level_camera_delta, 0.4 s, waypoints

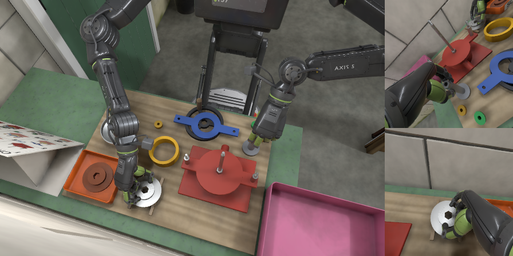R -170 748 171, 41 88 -25, -52 0 -85, 31, tips 14 15 114, 16 76 114, 6 45 63, -10 42 56, -22 42 51. L 174 677 319, -1 100 0, 44 1 90, 15, tips 15 -32 124, 24 -62 125, 6 -61 125, -10 -43 56, -22 -42 51. Base. Camera 787, -3 89 46, 100 3 0

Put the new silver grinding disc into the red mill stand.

R499488499499500500485t504524492i502480493m500500500r500501499l501499500 L501504500501500499485t503475491i498511497m500509496r500501500l500500500 B500500500
